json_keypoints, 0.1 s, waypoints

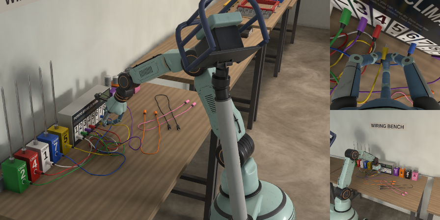R 566 -72 52, 45 0 -89, -8 -100 -4, 5, tips 0 -16 144, 6 6 145, -4 6 141. Base. Camera -301 1491 1005, 32 -84 -45, -93 -37 3
{"arm": {"points": [512.4, -72.0, 159.2, 567.6, -59.8, 52.6, 565.4, -84.8, 51.6], "thumb": [0.0, -15.9, 144.4], "index": [6.0, 5.6, 144.5], "middle": [-4.1, 6.3, 141.2]}, "base": [0.0, 0.0, 0.000]}

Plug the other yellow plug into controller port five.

{"arm": {"points": [515.5, -71.3, 155.9, 572.5, -50.2, 50.1, 568.5, -93.7, 48.3], "thumb": [0.0, 7.6, 130.4], "index": [-22.0, -12.9, 117.5], "middle": [17.4, -10.2, 120.7]}, "base": [0.5, -0.1, -0.001]}
